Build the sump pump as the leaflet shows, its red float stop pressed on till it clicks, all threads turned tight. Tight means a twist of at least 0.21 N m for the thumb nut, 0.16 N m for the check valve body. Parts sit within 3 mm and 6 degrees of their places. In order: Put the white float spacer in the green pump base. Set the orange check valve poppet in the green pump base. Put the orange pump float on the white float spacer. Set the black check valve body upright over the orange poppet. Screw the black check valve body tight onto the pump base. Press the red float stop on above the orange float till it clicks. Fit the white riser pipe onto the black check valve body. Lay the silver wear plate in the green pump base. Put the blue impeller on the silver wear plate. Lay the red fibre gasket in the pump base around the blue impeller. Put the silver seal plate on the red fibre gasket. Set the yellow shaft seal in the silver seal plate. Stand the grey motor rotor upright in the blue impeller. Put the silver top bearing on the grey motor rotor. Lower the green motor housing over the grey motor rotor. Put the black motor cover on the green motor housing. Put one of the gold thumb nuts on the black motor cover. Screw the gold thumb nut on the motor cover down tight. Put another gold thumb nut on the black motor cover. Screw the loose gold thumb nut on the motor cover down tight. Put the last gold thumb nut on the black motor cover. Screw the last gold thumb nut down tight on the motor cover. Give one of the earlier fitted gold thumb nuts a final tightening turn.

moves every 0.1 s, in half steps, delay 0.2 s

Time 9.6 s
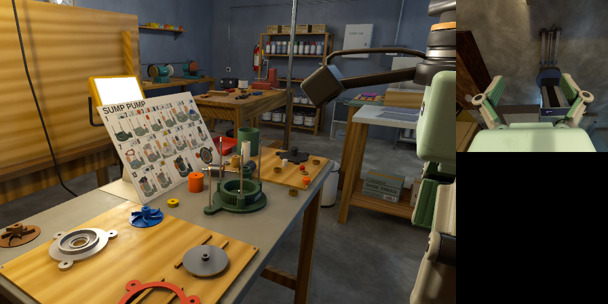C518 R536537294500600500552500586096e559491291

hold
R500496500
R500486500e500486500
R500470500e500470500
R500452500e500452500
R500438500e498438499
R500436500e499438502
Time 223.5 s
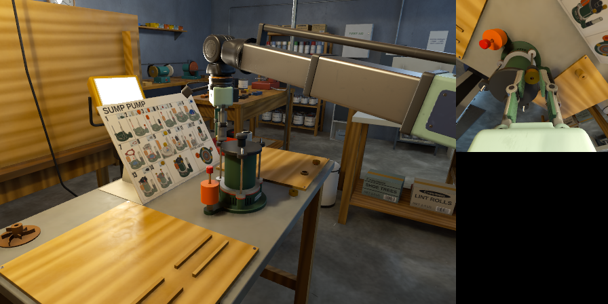C518 R495557454500600500497500600026e512504436

R501500498500642500500
R501500498500642500500
R500500497500642500500
R500500497500642500500
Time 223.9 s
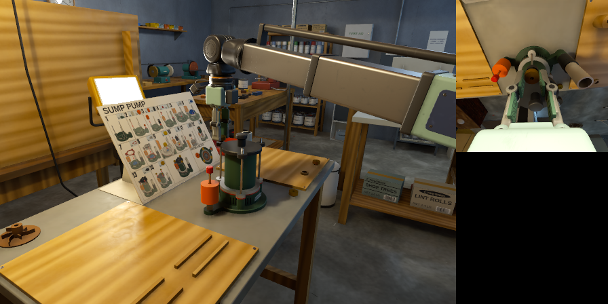C518 R495557454500600500565500576026e513504436

R500500497500642500500
R500500497500642500500
R500500497500642500500
R500500497500642500500
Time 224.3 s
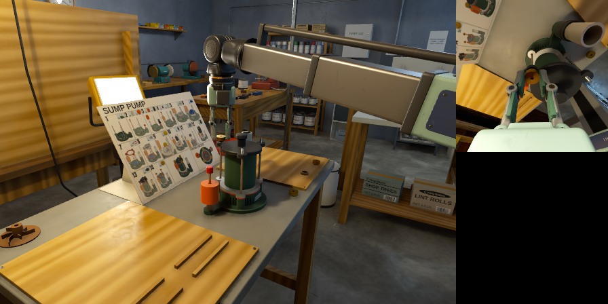C518 R496557454500600500600500503026e513504436

R500500497500642500500
R498500496500642500500
R497500498500642500500
R497500498500642500500
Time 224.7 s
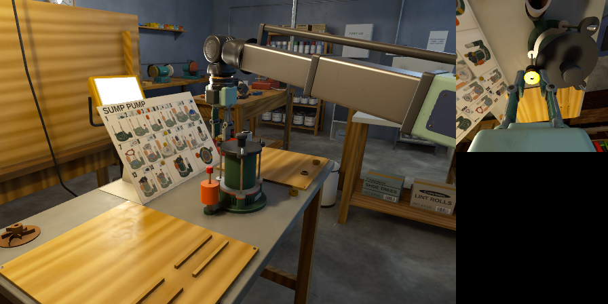C518 R496557454500600500561500421026e513504436

R497500498502642501500
R497500498502642501500
R498500499500616500500
R498500499500572500500
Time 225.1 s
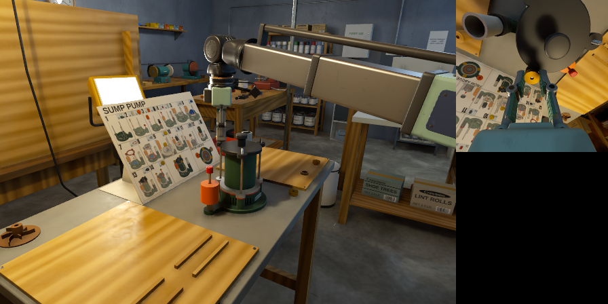C518 R496557454500600500482500402026e513504436

hold
hold
hold
hold
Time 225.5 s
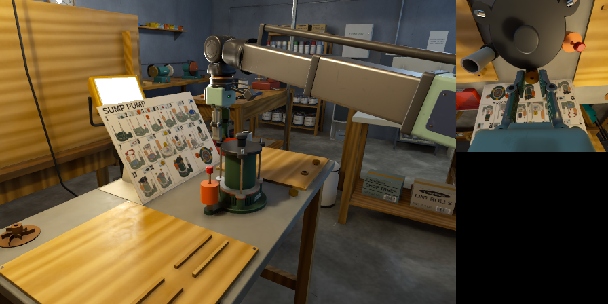C518 R496557453500600500444500417026e513504436

R497500500500500500511
hold
hold
hold
hold
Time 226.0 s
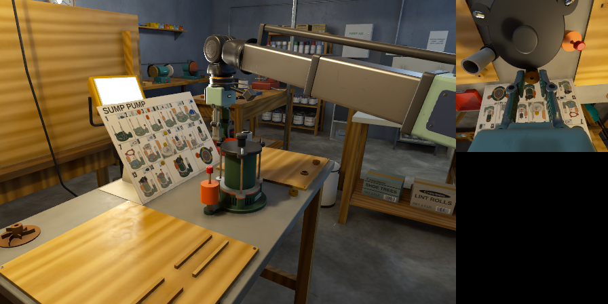C518 R496557453500600500444500417031e513505436

hold
R500500500500492500500
R500500500500454500500
R500500500500410500500
R500500500500376500500
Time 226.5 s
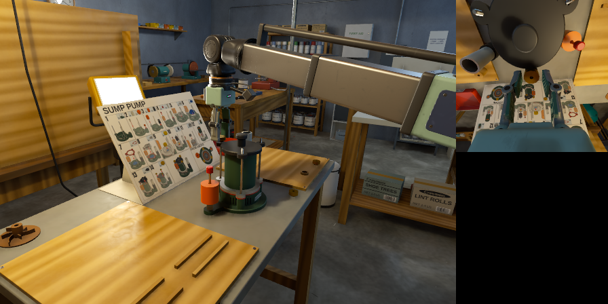C518 R495557453500600500450500413037e512504436

R500500500500364500500
R500500500500360500500
R500500500500358500500
R500500500500358500500
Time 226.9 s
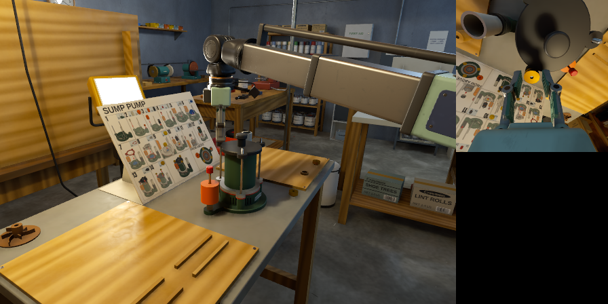C518 R495557453500600500523500403037e512504436

R500500500500358500500
R500500500500358500500
R500500500500358500500
R500500500500358500500
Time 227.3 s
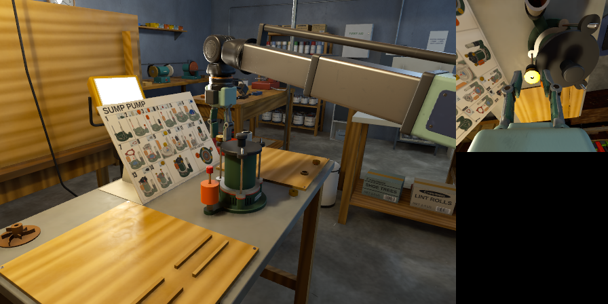C518 R495557453500600500587500452037e513504436

R500500500500358500500
R500500500500358500500
R500500500500358500500
R500500500501358498500
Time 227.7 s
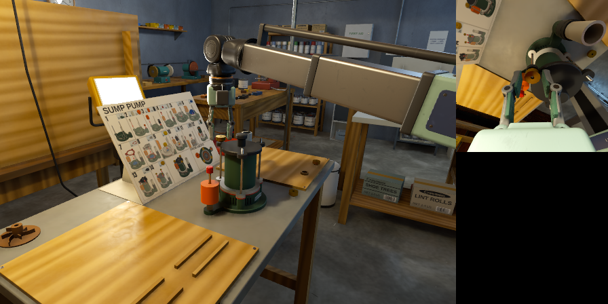C518 R495557453500600500597500523037e513504435

R500500500501358498500
R500500500501358498500
R500500500500358500500
R500500500498358499500
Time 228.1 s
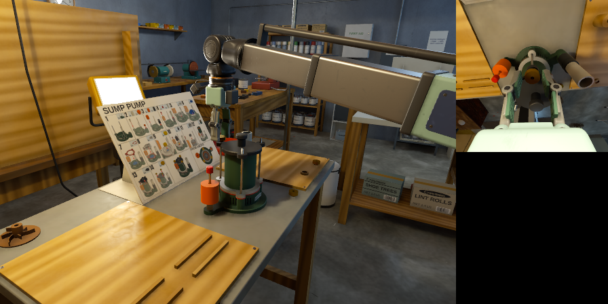C518 R495557453500600501549500587037e513504435

R500500500498358499500
R500500500500358500500
R500500500500358500500
R501500498500358500500
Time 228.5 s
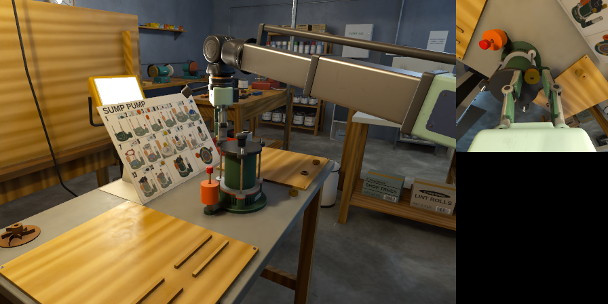C518 R495557454500600500458500591037e512504436

R500500500500358500500
R500500500500358500500
R500500500500366500500
R500500500500406500500
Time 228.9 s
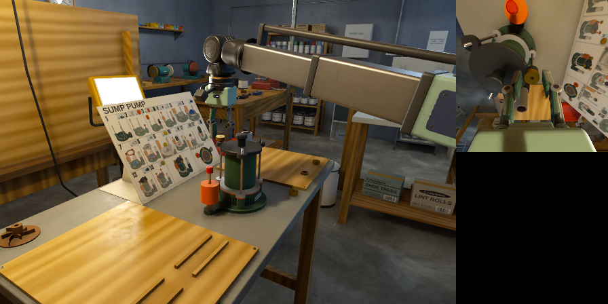C518 R495557453500600500404500529037e513504436

R500500500500450500500
hold
R500500500500496500463
hold
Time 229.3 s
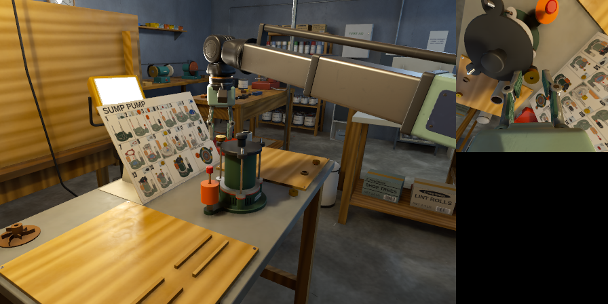C518 R495557453500600500401500488037e513504436

hold
hold
hold
hold
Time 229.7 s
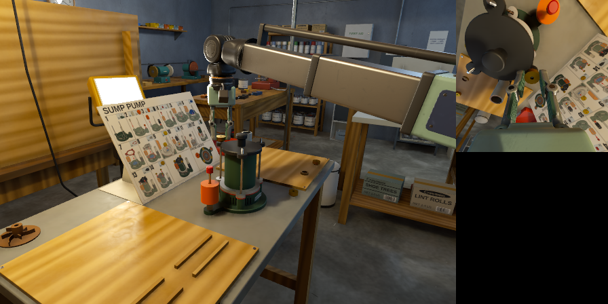C518 R496557453500600500401500488026e513504436

R498500499500508500500
R498500499500546500500
R498500499500590500500
R500500500500622500500
R500500500502636501500
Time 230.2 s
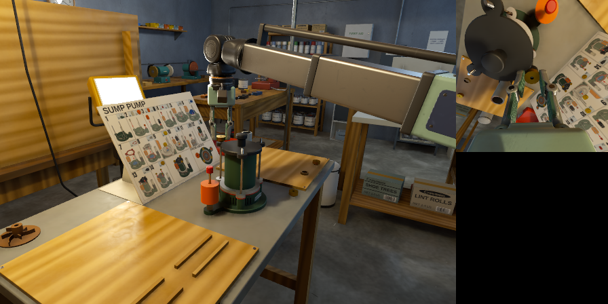C518 R496557453500600500400500502026e513504436

R500500500502640501500
R500500500502642501500
R500500500500642500500
R500500500500642500500
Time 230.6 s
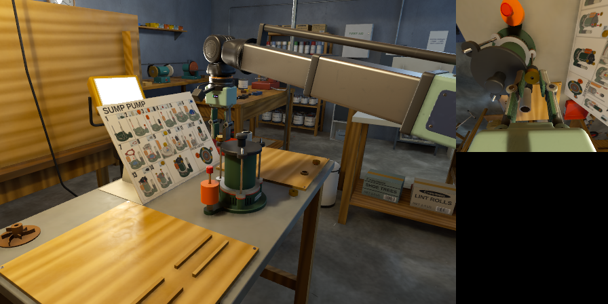C518 R495557453500600500431500572026e512504435

R500500500502642501500
R500500500502642501500
R500500497502642501500
R500500497500642500500
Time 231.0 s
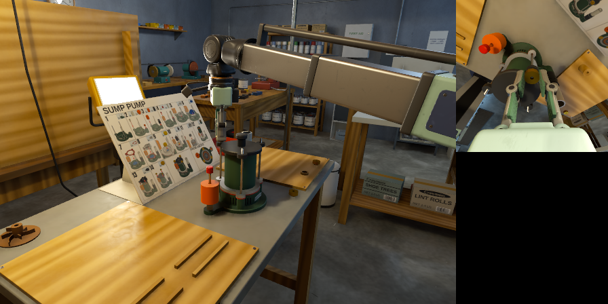C518 R495557454500600500497500600026e512504436

R500500497500642500500
R500500497500642500500
R500498497500642500500
R500498497500642500500
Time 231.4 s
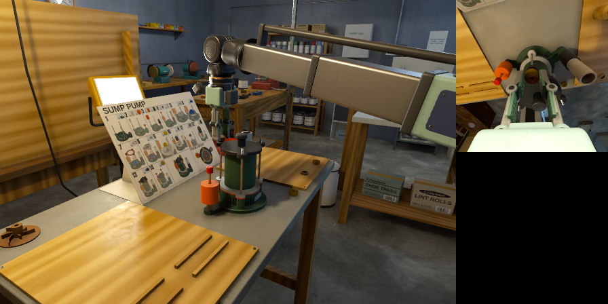C518 R495557454500600500579500561026e513504436

R500498497500642500500
R500498497500642500500
R500498497500642500500
R500498497500642500500
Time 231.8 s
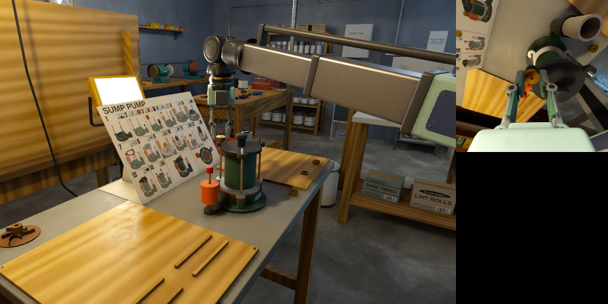C518 R496557454500600500598500482026e513504436

R498498499502642501500
R498498499502642501500
R498498499502642501500
R498498499502642501500
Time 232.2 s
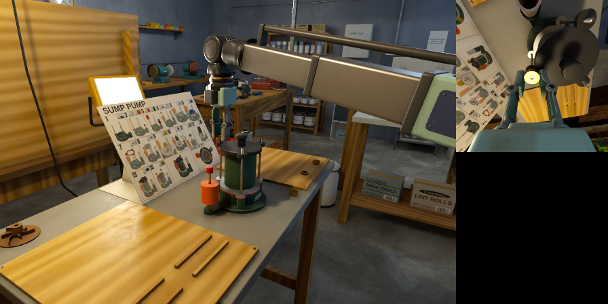C518 R496557454500600500553500415026e513505436

R498498499502642501500
R498498499502634501500
R498498499502596501500
R498498499502552501500
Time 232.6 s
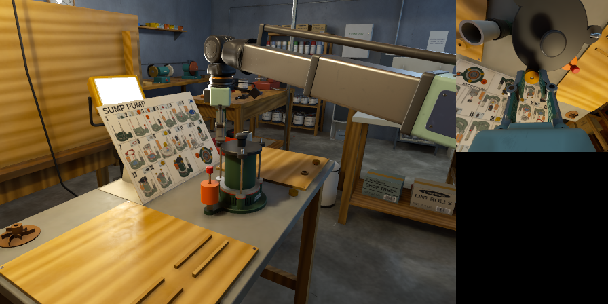C518 R496558454500600500473500404026e513505436

hold
hold
hold
hold
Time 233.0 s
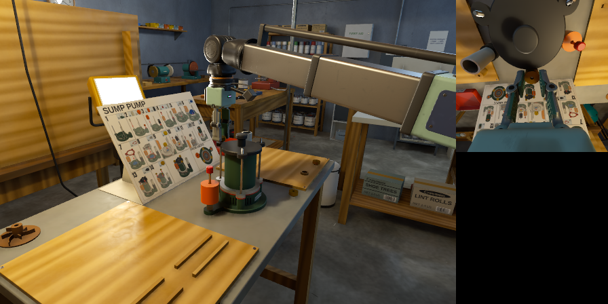C518 R496558454500600500444500417026e513505435

R498498499500500500511
hold
hold
hold
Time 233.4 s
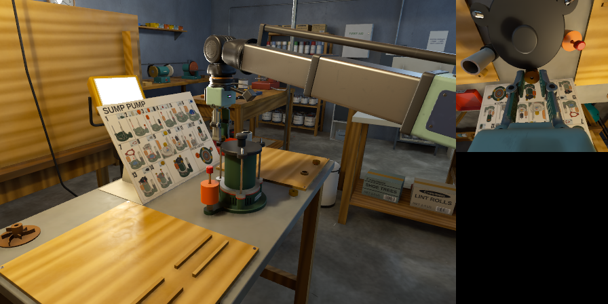C518 R495557453500600500443500418037e513504435

R500500500500474500500
R500500500500430500500
R500500500500390500500
R500500500500368500500
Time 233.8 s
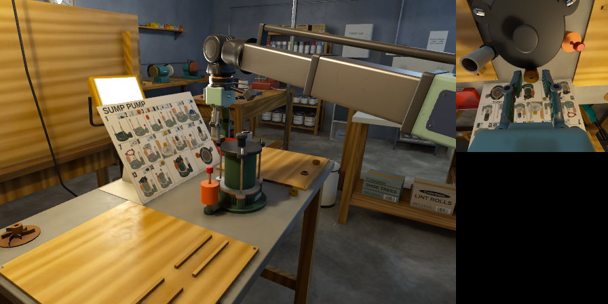C518 R495557453500600500456500410037e513504435

R500500500500360500500
R500500500500358500500
R500500500500358500500
R500500500500358500500
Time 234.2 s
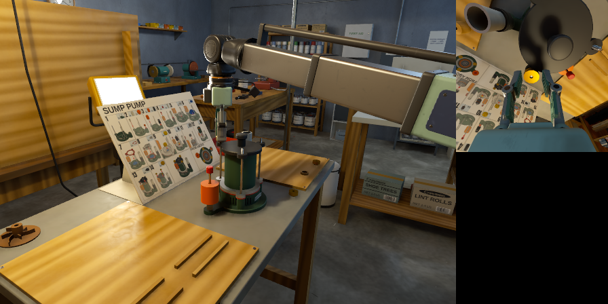C518 R495557453500600500523500403037e513504435

R500500500500358500500
R500500500500358500500
R500500500500358500500
R500500500501358498500
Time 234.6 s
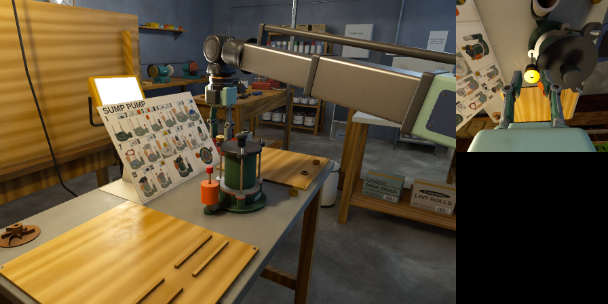C518 R495557453500600500592500461037e513504435

R500500500501358498500
R500500500500358500500
R500500500500358500500
R500500500500358500500
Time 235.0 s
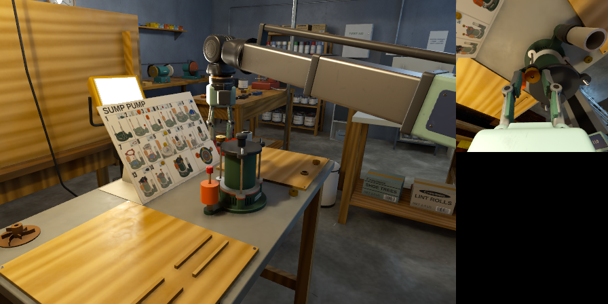C518 R495557453500600501595500533037e513504435

R500500500500358500500
R500500500501358498500
R500500500501358498500
R500500500501358498500
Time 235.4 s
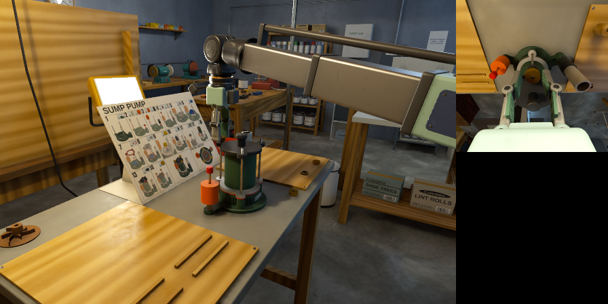C518 R495557453500600500529500596037e513504435

R500500500498358499500
R500500500498360499500
R500500500500360500500
R500500500500358500500
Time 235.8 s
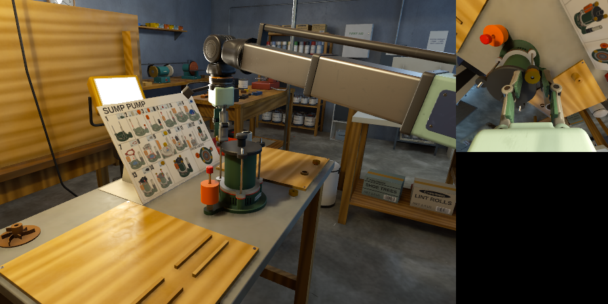C518 R495557453500600500449500586037e512504435

R500500500500358500500
R500500500500358500500
R500500500500384500500
R500500500500428500500
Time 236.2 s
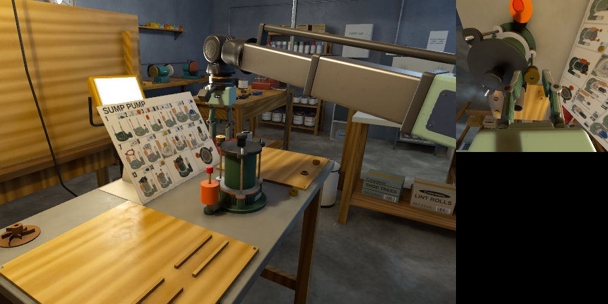C518 R495557453500600500405500530037e513504435

R500500500500468500500
hold
R500500500500498500463
hold
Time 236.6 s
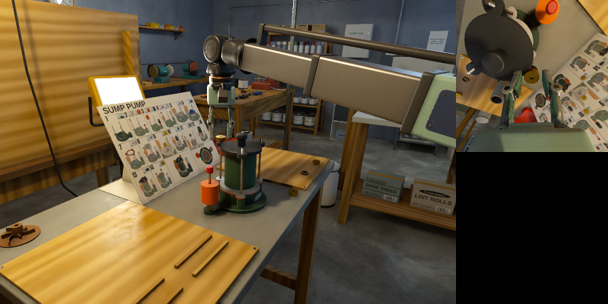C518 R495557453500600500401500488037e513504435

hold
hold
hold
hold
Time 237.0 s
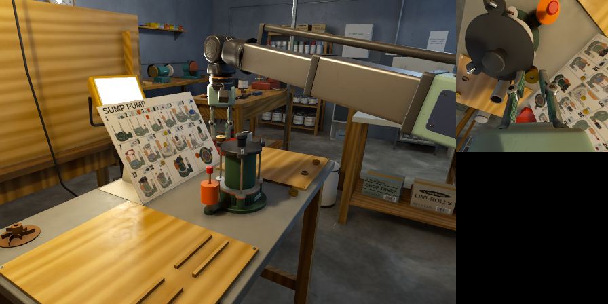C518 R496557453500600500401500488026e513504435

R499500502500524500500
R499500502500570500500
R499500502500610500500
R500500500500632500500
R500500500502638501500
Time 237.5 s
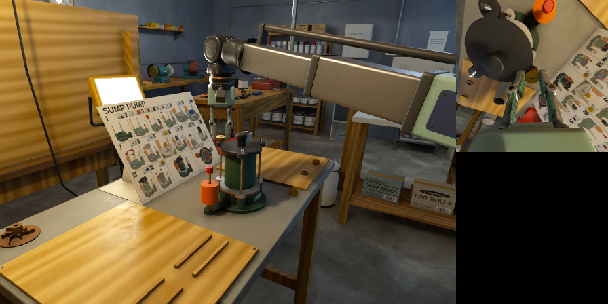C518 R496557453500600500401500510026e513504436

R500500500502642501500
R500500500500642500500
R500500500500642500500
R500500500502642501500
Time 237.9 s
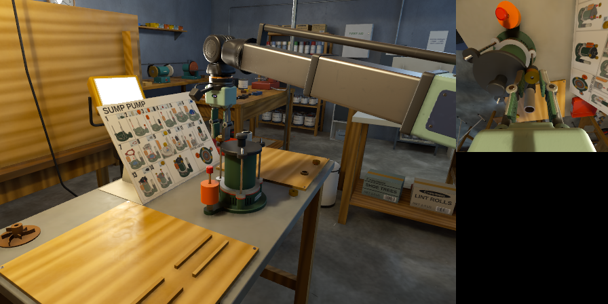C518 R495557453500600500431500573026e512504435

R501500498502642501500
R501500498500642500500
R501500498500642500500
R501500498500642500500
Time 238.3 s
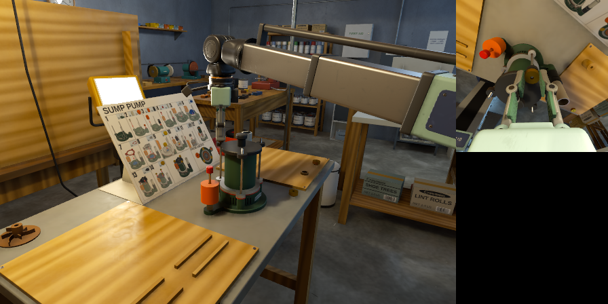C518 R495557454500600500508500600026e512504436

R501500498500642500500
R500500497500642500500
R500500497500642500500
R500500497500642500500
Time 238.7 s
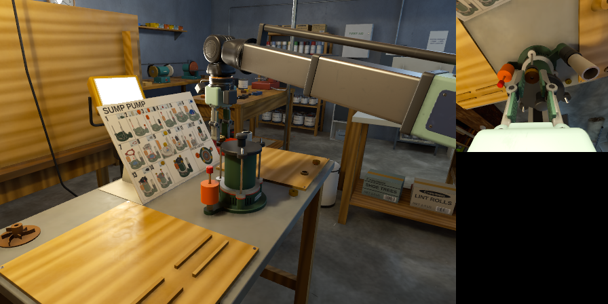C518 R495557454500600500585500552026e513504436

R500500497500642500500
R500500497500642500500
R500500497500642500500
R498500496500642500500
